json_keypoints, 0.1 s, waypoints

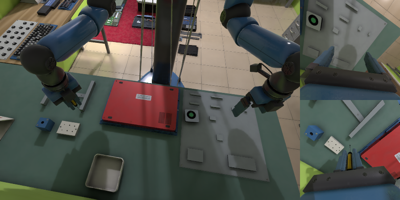R 548 -298 116, -1 0 -100, -82 57 1, 18. L 480 339 135, 0 0 -100, -30 95 0, 94. Base. Camera 794 19 633, -51 -7 -86, -16 99 2
{"right": {"points": [549.2, -298.4, 235.9, 563.8, -308.6, 115.7, 533.0, -287.2, 116.0]}, "left": {"points": [479.5, 339.0, 255.4, 462.7, 393.4, 135.4, 496.7, 284.6, 135.5]}, "base": [0.0, 0.0, 0.000]}

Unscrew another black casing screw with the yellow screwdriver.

{"right": {"points": [585.7, -342.3, 235.9, 590.9, -351.3, 115.9, 581.1, -333.8, 115.8]}, "left": {"points": [480.2, 339.1, 255.6, 463.4, 393.4, 135.5, 496.9, 284.4, 135.7]}, "base": [-0.2, 0.2, 0.000]}
